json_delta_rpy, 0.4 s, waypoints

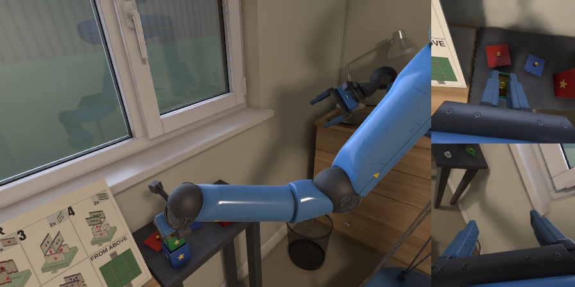R 478 35 262, 68 46 -57, 69 -11 72, 94. L 459 695 114, 64 4 -77, 6 -100 0, 18. Base. Camera -62 825 593, 78 -46 -42, -55 -83 -11

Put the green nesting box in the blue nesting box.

{"right": {"position": {"x": -0.1, "y": -0.1, "z": 0.0}}, "left": {"position": {"x": -0.2, "y": 0.2, "z": -29.4}, "rotation": {"roll": 0.1, "pitch": 0.0, "yaw": 0.1}, "grip": 0.23}, "base": {"forward": -0.1, "left": 0.1, "turn_left": 0.0}}
